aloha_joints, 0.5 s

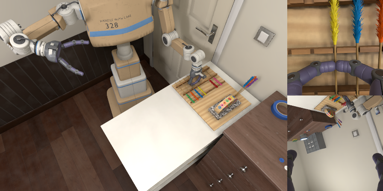R joints 74 67 -29 103 -73 39 6, 405 -252 491, 28 88 -37, -85 41 33, 126, tips 0 -74 146, 0 74 147. L joints 16 4 10 89 7 -96 86, 430 375 21, 17 5 -98, 24 -97 0, 0, tips 0 8 130, 0 -6 130. Torso joints 586. Base. Camera 1042 -173 1062, -52 15 -84, 33 94 -4
[0.284, 0.076, 0.175, 1.560, 0.128, -1.671, 1.503, 0.00, 0.000, 0.008, 0.130, 0.000, -0.006, 0.130, 1.291, 1.162, -0.500, 1.793, -1.269, 0.674, 0.099, 1.00, 0.000, -0.074, 0.146, 0.000, 0.074, 0.147, 0.586, 0.000, 0.000, 0.000]

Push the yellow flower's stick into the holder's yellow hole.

[0.266, 0.078, 0.220, 1.782, 0.161, -1.582, 1.491, 0.00, 0.000, 0.006, 0.128, 0.000, -0.002, 0.127, 1.291, 1.163, -0.500, 1.793, -1.269, 0.674, 0.099, 1.00, 0.000, -0.074, 0.146, 0.000, 0.074, 0.147, 0.586, 0.000, 0.000, 0.000]
